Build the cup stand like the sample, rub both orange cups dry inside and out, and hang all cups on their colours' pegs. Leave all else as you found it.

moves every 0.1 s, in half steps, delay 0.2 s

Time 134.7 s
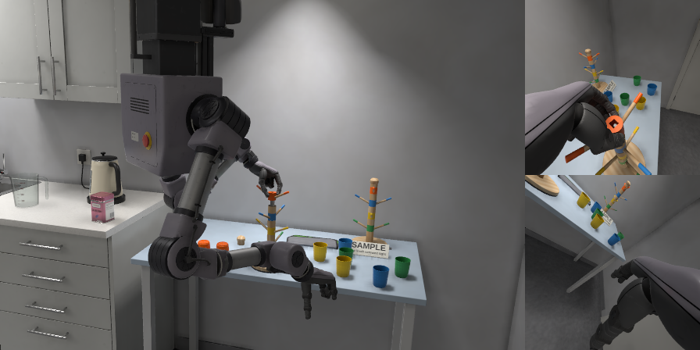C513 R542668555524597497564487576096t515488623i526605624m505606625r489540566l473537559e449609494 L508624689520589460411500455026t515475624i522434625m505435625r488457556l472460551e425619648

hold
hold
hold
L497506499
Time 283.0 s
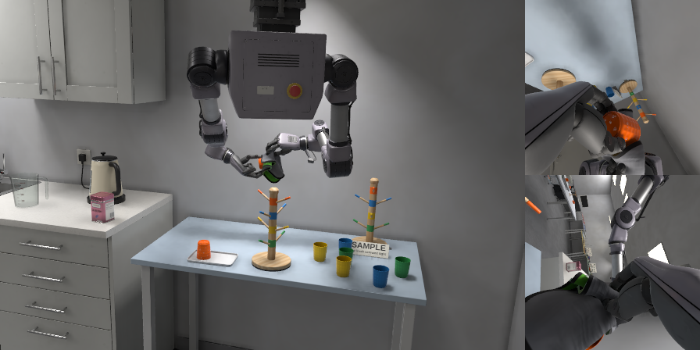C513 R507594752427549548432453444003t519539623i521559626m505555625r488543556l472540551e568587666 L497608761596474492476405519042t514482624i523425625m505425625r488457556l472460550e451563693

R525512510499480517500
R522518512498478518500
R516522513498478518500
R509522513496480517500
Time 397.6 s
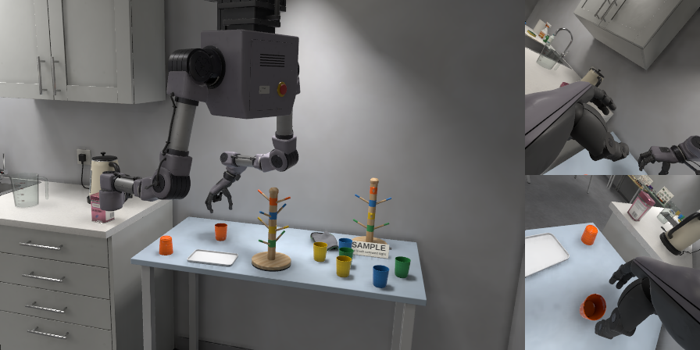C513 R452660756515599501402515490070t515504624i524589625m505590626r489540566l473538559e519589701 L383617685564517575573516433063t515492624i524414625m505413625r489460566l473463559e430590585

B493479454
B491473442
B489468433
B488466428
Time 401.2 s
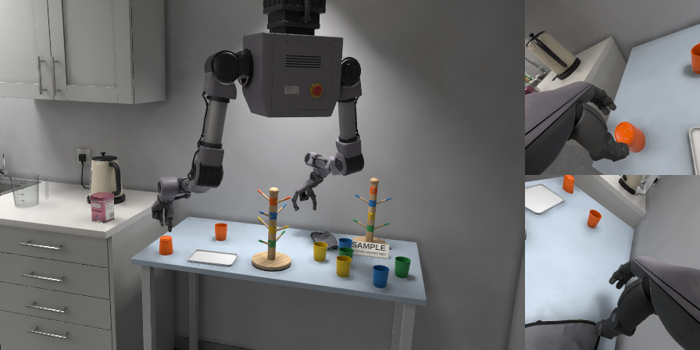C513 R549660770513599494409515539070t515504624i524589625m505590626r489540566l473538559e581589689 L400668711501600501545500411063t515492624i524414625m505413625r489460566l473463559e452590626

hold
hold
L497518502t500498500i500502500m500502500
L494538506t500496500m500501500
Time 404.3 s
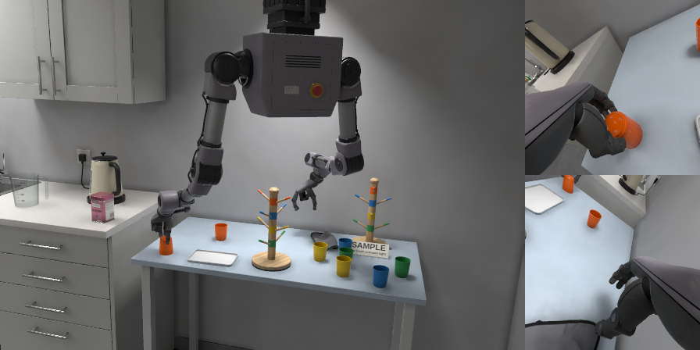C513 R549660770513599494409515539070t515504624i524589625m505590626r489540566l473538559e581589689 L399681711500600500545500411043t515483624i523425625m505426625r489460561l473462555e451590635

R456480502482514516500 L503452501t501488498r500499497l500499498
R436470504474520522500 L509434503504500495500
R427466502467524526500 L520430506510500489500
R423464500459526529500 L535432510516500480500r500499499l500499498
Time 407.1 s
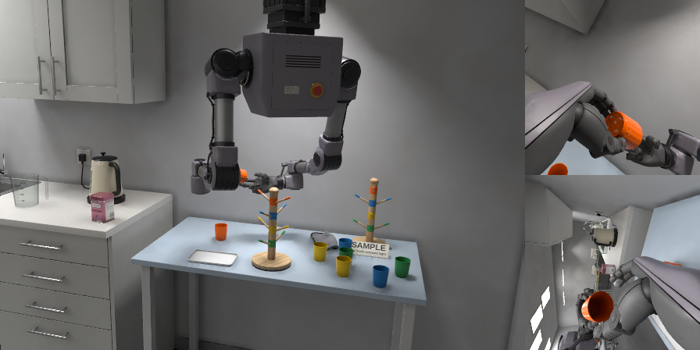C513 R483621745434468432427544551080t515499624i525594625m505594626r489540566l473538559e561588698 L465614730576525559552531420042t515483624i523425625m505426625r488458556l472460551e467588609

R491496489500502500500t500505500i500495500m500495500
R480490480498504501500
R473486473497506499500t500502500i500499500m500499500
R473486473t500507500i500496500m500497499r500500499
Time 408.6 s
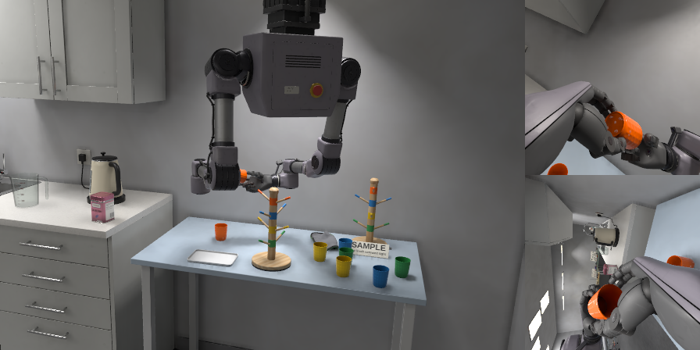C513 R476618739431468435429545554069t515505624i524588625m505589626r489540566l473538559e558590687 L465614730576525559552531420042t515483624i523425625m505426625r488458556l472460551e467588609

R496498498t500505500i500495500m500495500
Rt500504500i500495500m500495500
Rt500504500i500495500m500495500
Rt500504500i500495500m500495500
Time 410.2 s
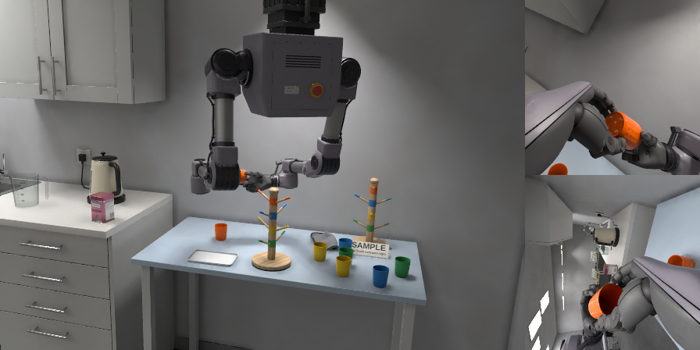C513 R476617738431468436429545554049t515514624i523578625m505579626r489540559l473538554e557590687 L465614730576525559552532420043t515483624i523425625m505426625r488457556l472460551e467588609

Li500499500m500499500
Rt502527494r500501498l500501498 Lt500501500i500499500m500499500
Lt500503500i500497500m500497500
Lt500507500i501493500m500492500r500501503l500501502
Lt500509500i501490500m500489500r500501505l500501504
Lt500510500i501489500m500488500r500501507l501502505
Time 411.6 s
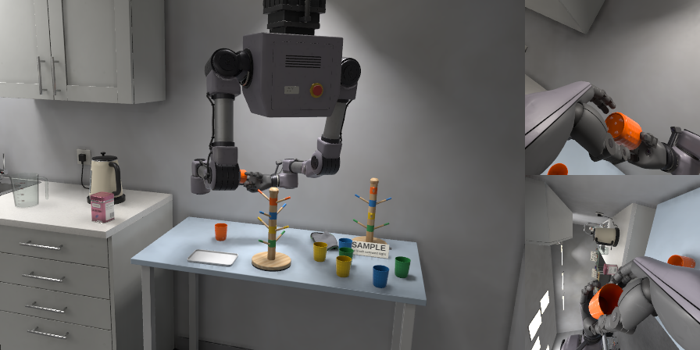C513 R476617738431468436429545554049t514514624i523578625m505579625r488542556l472539551e558590687 L464614729576525559552531420072t515497624i524410626m505410625r489460566l473463559e466588608

R515488512512498492500 L451504451480504510500
R513476513520500487500 L443514442468504516500
R515466512527502483500 L437526436458502523500
R517452515532504479500 L432536439454498528500
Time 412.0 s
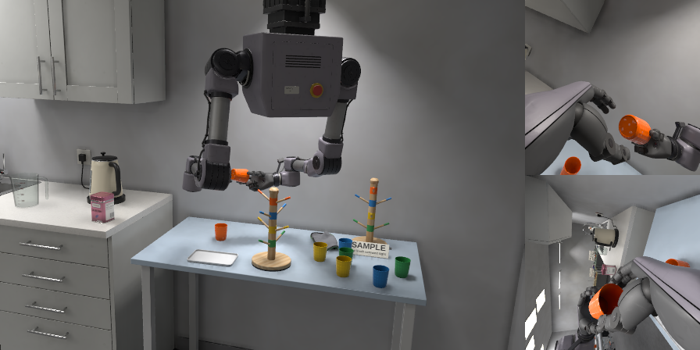C513 R479616741430475433430545556049t514514624i523578625m505579625r488542556l472539551e560590687 L455614721576536555548525416072t515497624i524410626m505410625r489460566l473463559e456584598

R519442519534508478500 L427544443451490532500
R523434521534512478500 L427552450452482533500
R528430520534516478500 L430560455452476533500
R528434518531516482500 L445562467455474534500
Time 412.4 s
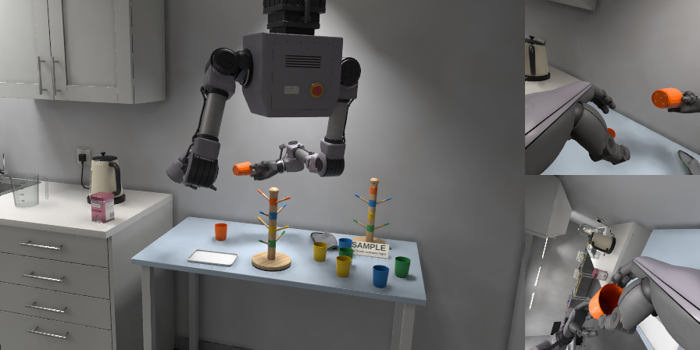C513 R482607744425501434440541569049t514514624i523578625m505579625r488542556l472539551e562591681 L440623708564565540548506413072t515497624i524410626m505410625r489460566l473463559e451580592

R523442514525514486500t504527495r500501500l500501500 L459560474457472533500
R518458510516510492500 L479554483461472528500
R514470507511508495500 L491546489466474525500
L502532496476482518500
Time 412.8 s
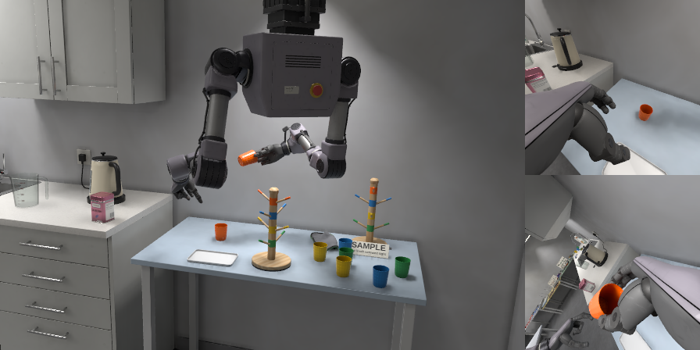C513 R488595748420524445453532582049t515514624i523578625m505579625r488542556l472540551e561591676 L429636700541588526564493423072t515497624i524410626m505410625r489460566l473463559e465584598

R503496501 L506520498483488511500
R499500498 L504510499490494507500
hold
hold
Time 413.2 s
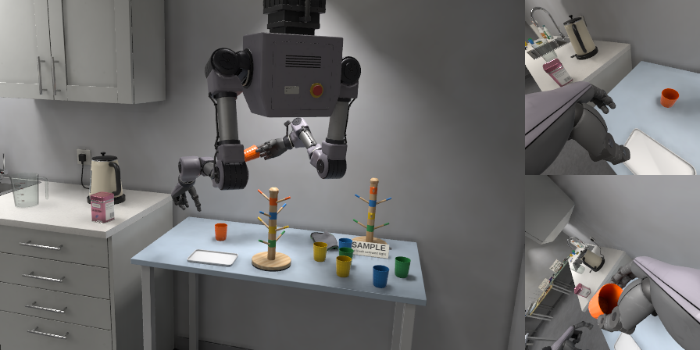C513 R489592749419527448455530584049t516514624i523578625m505578625r488543556l472540551e562591676 L428642699529594516574489433072t515497624i524410626m505410625r489460566l473463559e475586606

hold
hold
Rt501527495
B500499498
B500495491
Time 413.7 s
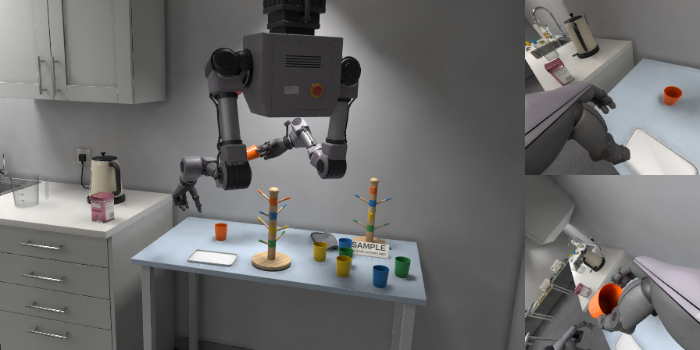C513 R489592749419527447455530584049t515514624i523578625m505578625r488543556l472540551e562591676 L428642699528595515574489433072t515497624i524410626m505410625r489460566l473463559e476586606

B500489481
B500483470
B500477459
L503500501 B499472449
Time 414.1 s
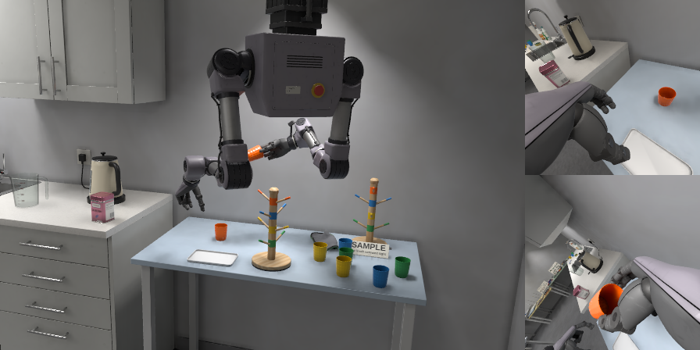C513 R498592751417527451459530586049t514514624i523578625m505578625r488543556l472540551e567591675 L435642704529595513570489430072t515497624i524410626m505410625r489460566l473463559e478586610

B499467441
B498463435
B498459428
B498457423
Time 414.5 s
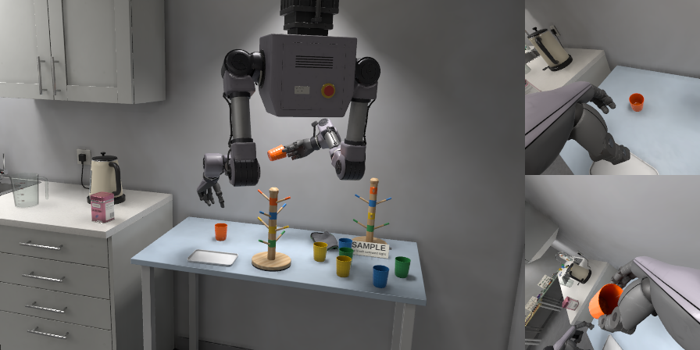C513 R528592758410527466474530592049t514514624i523578625m505578625r488543556l472540551e584591671 L458642722530595509558489419072t515497624i524410626m505410625r489460566l473463559e485586621

Rt504527495 B497454418
B497454418
B497454418
B497454417
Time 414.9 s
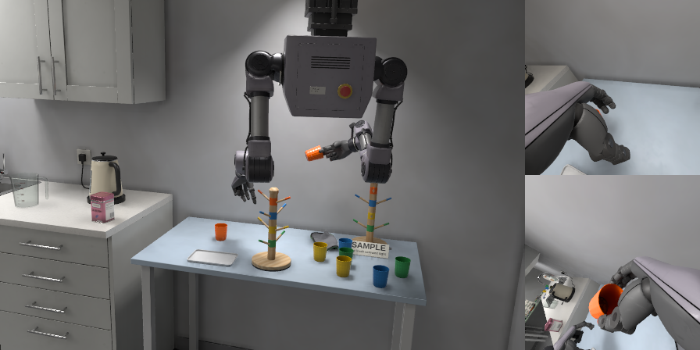C513 R572592758404527487496530595049t515514624i523578625m505578625r488543556l472540551e606591661 L496642739532595501538489408072t515497624i524410626m505410625r489460566l473463559e499586635

B497454418
B498456423
B498459428
B498462432
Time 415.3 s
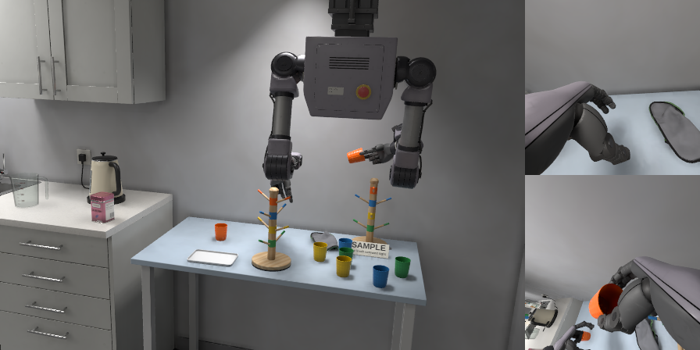C513 R615592748404527510518530594049t515514624i523578625m505578625r488543556l472540551e626591645 L537642747531595494515489402072t515497624i524410626m505410625r489460566l473463559e515586645

B499466439
B499472449
B499476457
B500481466
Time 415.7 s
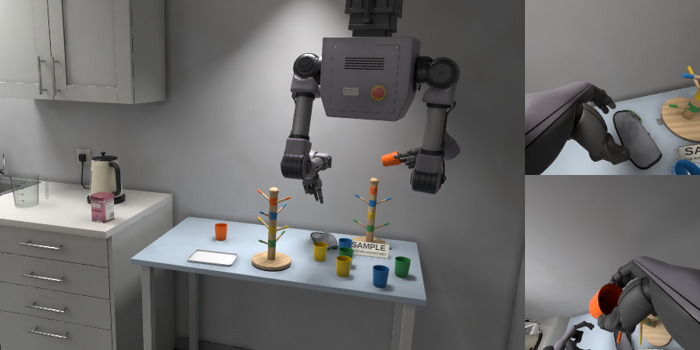C513 R646592733408527527535530589049t515514624i523578625m505578625r488543556l472540551e638591630 L569642747529595488497489401072t515497624i524410626m505410625r489460566l473463559e529586650

B500487477
Rt502528494m500487497 B500493487
hold
hold
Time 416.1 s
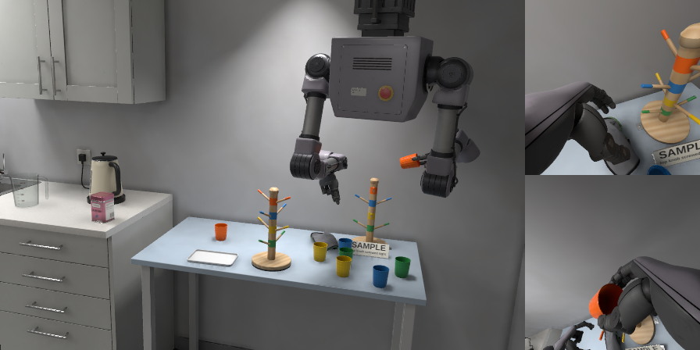C513 R658592725410527534541530586049t515514624i523578625m505578625r488543556l472540551e642591624 L582642744528595486490489401072t515497624i524410626m505410625r489460566l473463559e535586651

hold
L489522505503494508500
L475544509505490518500
L467560512509488525500
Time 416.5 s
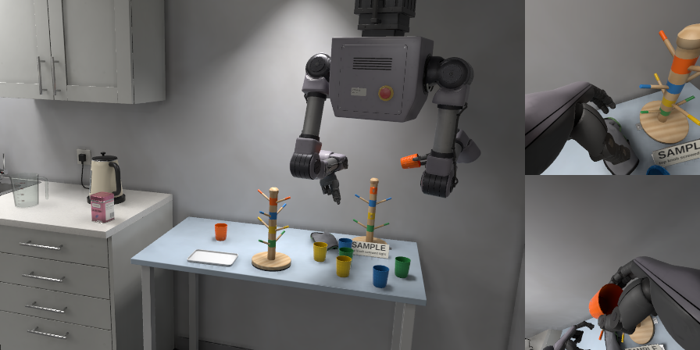C513 R658592726410527534541530586049t515514624i523578625m505579625r488543556l472540551e642591624 L580644745527595487492489401072t515497624i524410626m505410625r489460566l473463559e536586652

L464566514511488528500
L467568512513490527500
L472562511511494524500
L478544507509496518500
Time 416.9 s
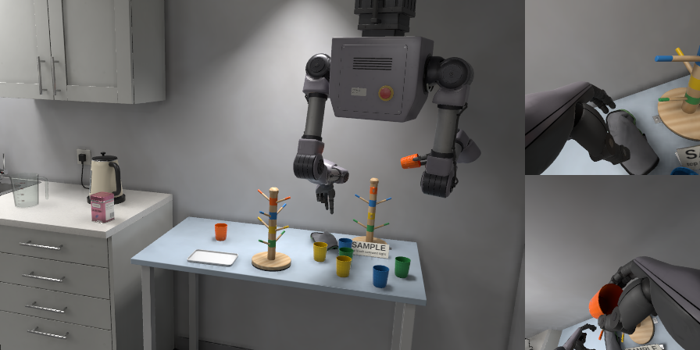C513 R658592725410527534541530586049t515514624i523578625m505579625r488543556l472540551e642591624 L573657748509599495501495400072t515497624i524410626m505410625r489460566l473463559e539587653

L486528504507498510500
L494514502503500505500
L496506501
hold
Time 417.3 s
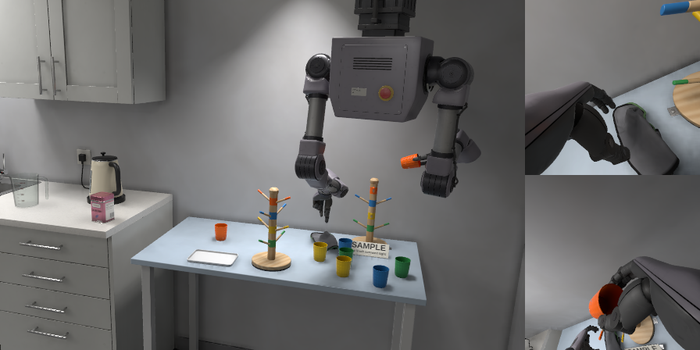C513 R658592725410527534541530586049t515514624i523578625m505579625r488543556l472540551e642591624 L569664749501600500503500400072t515497624i524410626m505410625r489460566l473463559e540588655

hold
hold
hold
L500518512
L501538523500498500500
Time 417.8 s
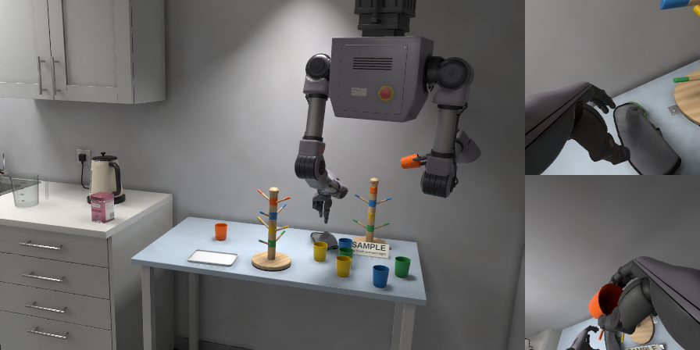C513 R658592725410527534541530586049t515514624i523578625m505579625r488543556l472540551e642591624 L569664749500600500503500400072t515497624i524410626m505410625r489460566l473463559e540588655

L503554534
L502566537500498500500
L501566535
L501562531500498500500
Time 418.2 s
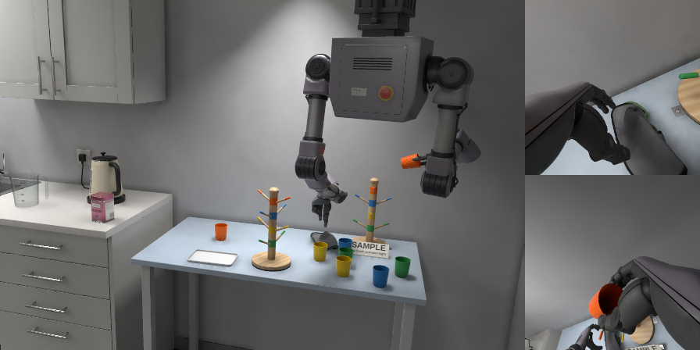C513 R658592725410527534541530586049t515514624i523578625m505579625r488543556l472540551e642591624 L569673754500600500504500400072t515497624i524410626m505410625r489460566l473463559e542590664

L501556521
L500546512
L499532506
L498520501
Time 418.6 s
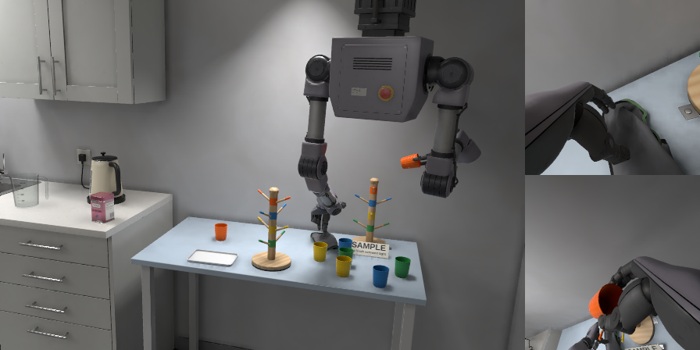C513 R658592726410527534541530586049t515514624i523578625m505579625r488543556l472540551e642591624 L570686760500600500505500400072t515497624i524410626m505410625r489460566l473463559e545591675

hold
L502502499
hold
hold
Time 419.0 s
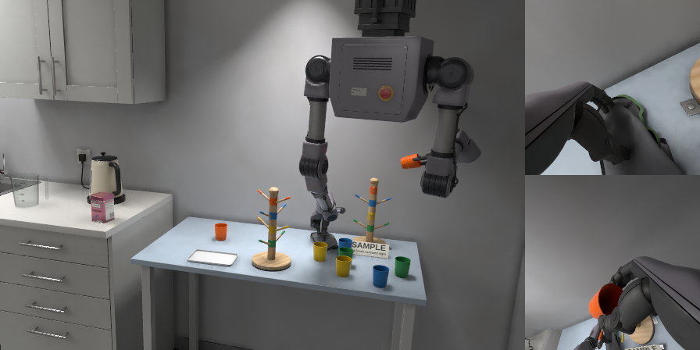C513 R658592725410527534541530586049t515514624i523578625m505579625r488543556l472540551e642591624 L569689760500600500505500400072t515497624i524410626m505410625r489460566l473463559e546591678

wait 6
L500502500
hold
L500502500
L500502500
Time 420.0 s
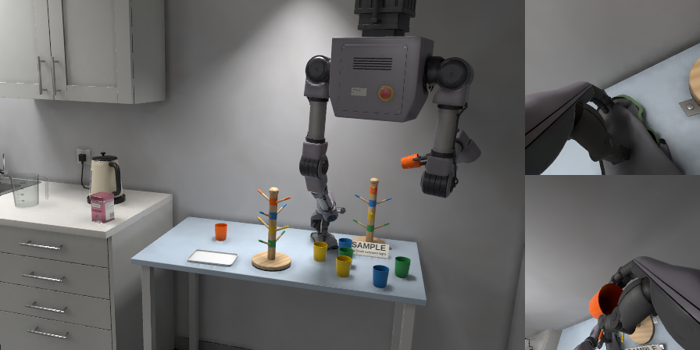C513 R658592725410527534541530586049t515514624i523578625m505579625r488543556l472540551e642591624 L570690760500600500505500400072t515497624i524410626m505410625r489460566l473463559e546591678

hold
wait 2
Lt500496500i500503500m500503500
Lt500495500i500504500m500505500
L500502500t500495500i500504500
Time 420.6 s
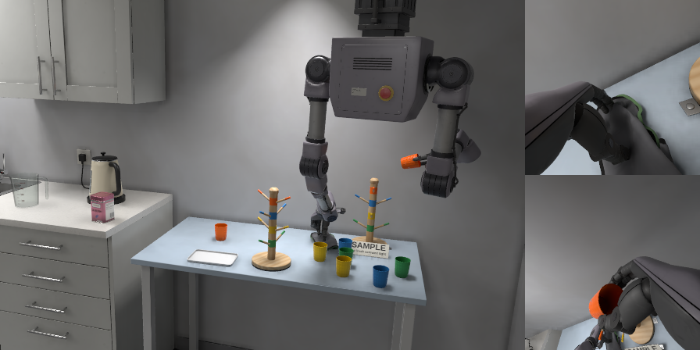C513 R658592725410527534541530586049t515514624i523578625m505579625r488543556l472540551e642591624 L570690760500600500505500400069t515495624i524411626m505411625r489460566l473463559e546591678

Lt500495500i500504500m500505500
L501502502t500495500i500505500m500505500
L501502502t500495500m500505500
L500502500t500495500i500505500m500505500
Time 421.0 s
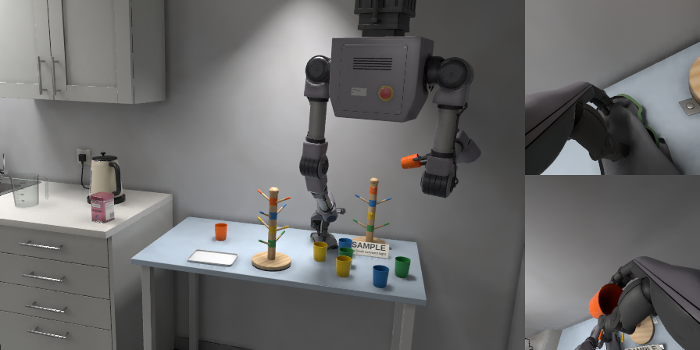C513 R658592725410527534541530586049t515514624i523578625m505579625r488543556l472540551e642591624 L570690760500600500505500400059t515491624i524416625m505417625r489460566l473463559e546591678

Lt500496500i500505500m500505500
Lt500496500i500505500m500505500
L500502500t500496500i500505500m500505500
Lt500496500i500505500m500505500
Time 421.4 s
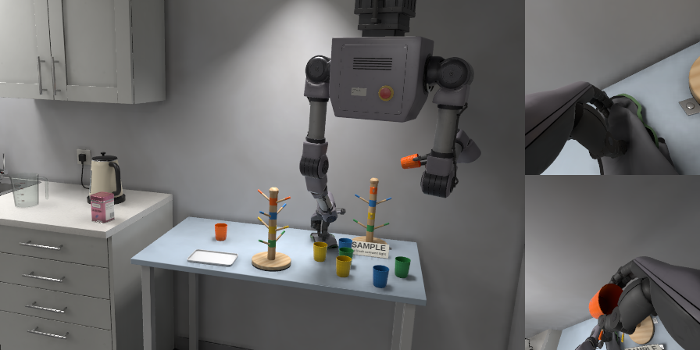C513 R658592725410527534541530586049t515514624i523578625m505579625r488543556l472540551e642591624 L570690760500600500505500400048t515486624i523422626m505423625r489460566l473463559e546591679

Lt500496500i500505500m500505500
Lt500496500i499505500m500505500
Lt500496500i499505500m500505500
L500502500t500495500i499506500m500505500
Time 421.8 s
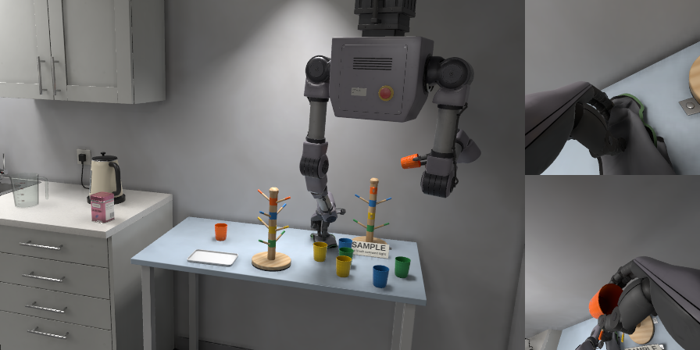C513 R658592725410527534541530586049t515514624i523578625m505579625r488543556l472540551e642591624 L570691760500600500505500400040t515482624i523427626m505429625r489460566l473463559e546591679

Lt500495500i499506500m500505500
Lt500495500i499506500m500505500
Lt500495500i499506500m500506500
Lt500494500i499506500m500506500
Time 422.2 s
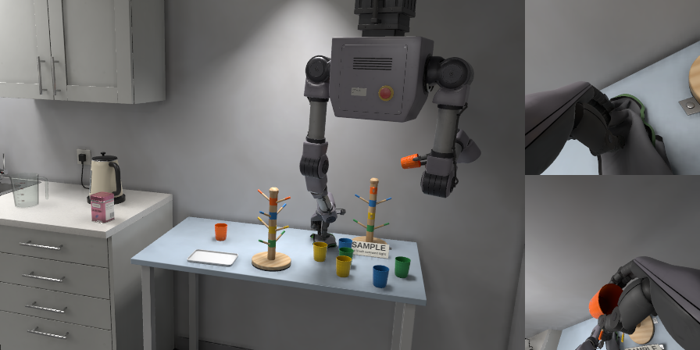C513 R658592725410527534541530586049t515514624i523578625m505579625r488543556l472540551e642591624 L570691760500600500505500400029t515478625i522434626m505435626r489460566l473463559e546591679

L500502500t500494500i499507500m500506500
Lt500493500i499507500m500506500
Lt500493499i499508499m500506499
Lt501492499i499509499m500507499
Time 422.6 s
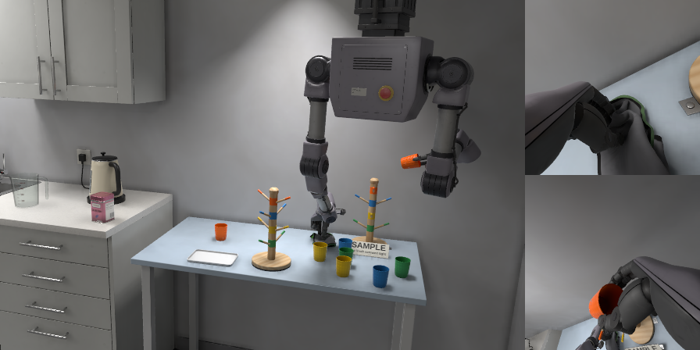C513 R658592725410527534541530586049t515514624i523578625m505579625r488543556l472540551e642591624 L570691760500600500505500400020t514475625i522439626m505441626r489460566l473463559e546591679

Lt501496499i499509499m500507499
Li499509498m500506499
Li500504498m500507499
Lm500507499
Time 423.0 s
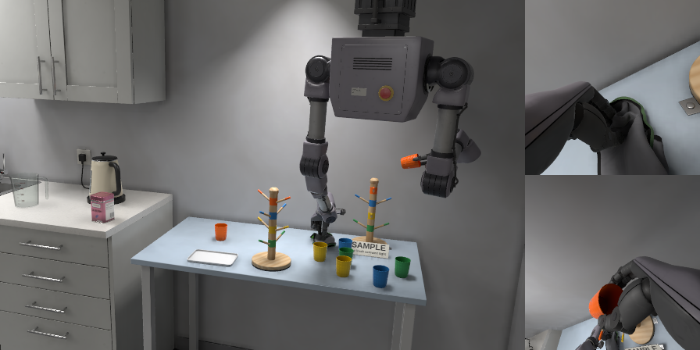C513 R658592726410527534541530586049t515514624i523578625m505579625r488543556l472540551e642591624 L570691760500600500505500400015t514475625i521445627m505446626r489460566l473463559e546591679

Li500503499m500505499
Lt501487497i499508498m500504497r500500499l500500499
Lt502479495i499512497m500507495r500500497l500500498
Lt502473492i499515494m500510493l500500497
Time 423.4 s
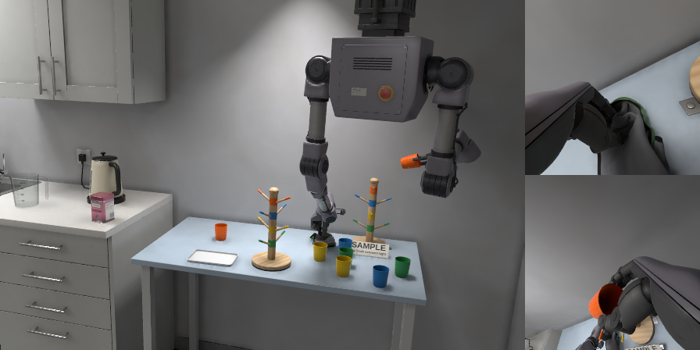C513 R658592726410527534541530586049t515514624i523578625m505579625r488543556l472540551e642591624 L570691760500600500505500400014t515476625i521445626m505449627r489460566l473463559e546591679

Lm500510494r500500497
Li499513495r500500497l500500498
Lm500510495l500500498
Lr500500497l500500498
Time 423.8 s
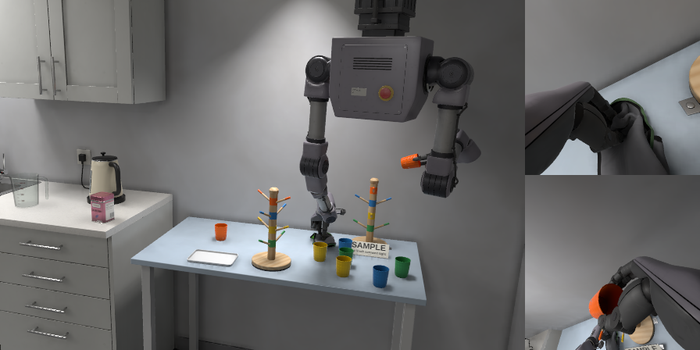C513 R658592725410527534541530586049t515514624i523578625m505579625r488543556l472540551e642591624 L570691760500600500505500400010t514473625i521447626m505449625r489460562l473463556e546591679

Lt503475493i499514495r500499497l500500498
Lt503475492m500511494l500499498
Lr500499497l500499498
Lt503474492i499514494m500512494r500499498l500499498
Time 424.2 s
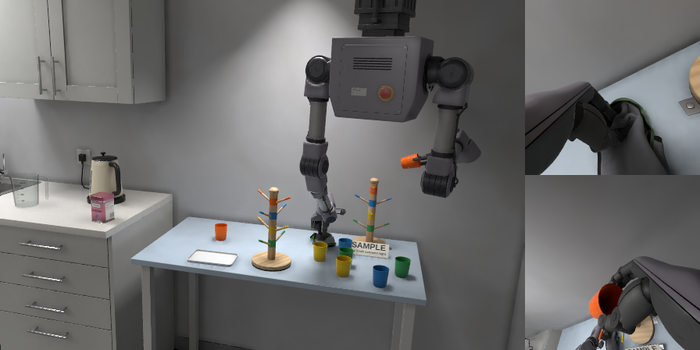C513 R658592726410527534541530586049t515514624i523578625m505579625r488543556l472540551e642591624 L570691760500600500505500400009t514473625i521448626m505450625r488459558l473462554e546591679

hold
L499492498r500499499l500499499
L499478496r500499499l500499499
L500462493
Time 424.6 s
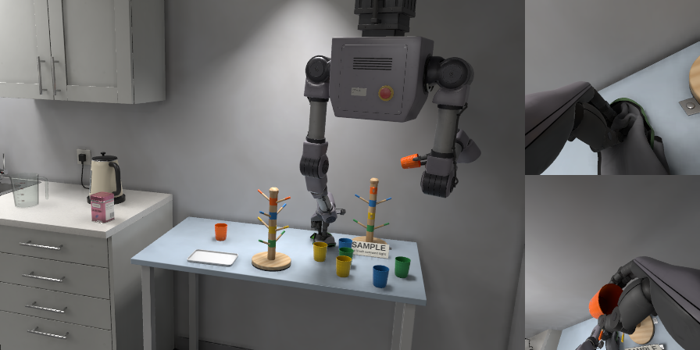C513 R658592726410527534541530586049t515514624i523578625m505579625r488543556l472540551e642591624 L570690760500600500505500400009t514473625i521448626m505450626r488458556l473461552e546591679

L500448493501500502500l500499499
L501436490
L502426484
L500414478
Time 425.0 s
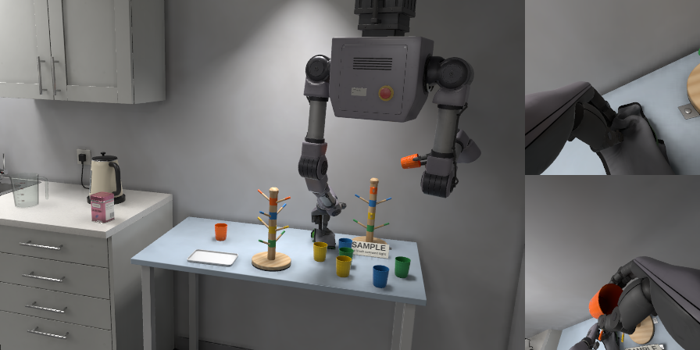C513 R658592725410527534541530586049t515514624i523578625m505579625r488543556l472540551e642591624 L570680758500600500505500400009t514473625i521448626m505450626r488457556l472460551e543591670

L501404473
L500396474499502498500
L498390482498504494500
L492388503495506489500
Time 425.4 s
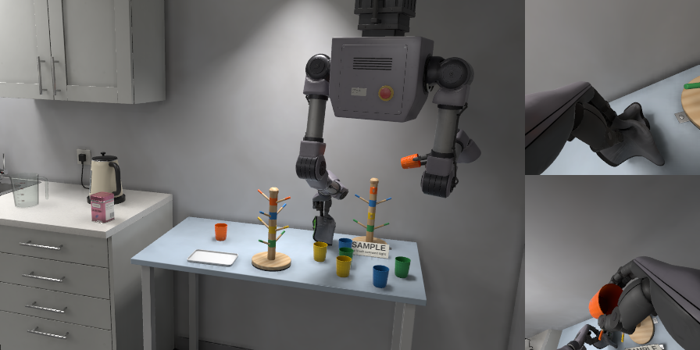C513 R658592725410527534541530586049t515514624i523578625m505579625r488543556l472540551e642591624 L570661753500600500504500400009t514473625i521448626m505450626r488457556l472460551e540588657

L490388525492512481500
L492392543487522477500
L496394553484532475500
L501402552482536476500
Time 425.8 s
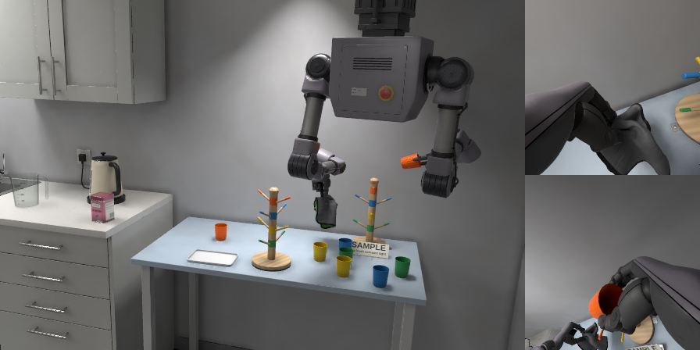C513 R658592725410527534541530586049t515514624i523578625m505579625r488543556l472540551e642591624 L569638756512599494495495400008t515473625i521448626m505451626r488457556l472460551e528587660

L502412547482538480500
L501432531484530487500
L500454519487522492500
L500472512492512495500
